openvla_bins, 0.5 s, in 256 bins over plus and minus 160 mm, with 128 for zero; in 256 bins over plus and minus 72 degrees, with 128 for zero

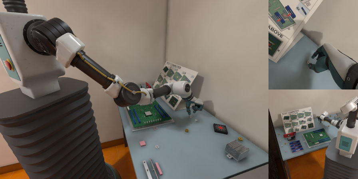R 364 141 779, 9 90 42, 94 -21 25, 10, tips 15 29 125, 15 65 125, 7 43 74, -10 40 66, -22 39 60. Base. Camera 510, -6 -91 -41

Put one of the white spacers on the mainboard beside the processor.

128 145 136 128 128 128 26 128 128 128 128 128 128 128 128 128 128 128 128 128 128 128 128 128 128
